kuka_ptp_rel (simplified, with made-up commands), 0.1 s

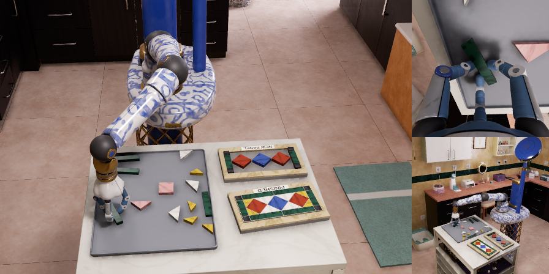R joints -13 72 -58 70 60 68 -103, 622 -158 840, 0 0 -100, 54 84 0, 25, tips 0 -19 146, 19 11 147, -17 9 146. Torso joints 548. Base. Camera 1767 33 2001, -79 6 -61, 7 100 1

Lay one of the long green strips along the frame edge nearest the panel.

PTP_REL {A1 -0.02, A2 -0.15, A3 -0.06, A4 0.00, A5 -0.11, A6 0.12, A7 0.04}
GRIP(10.1)
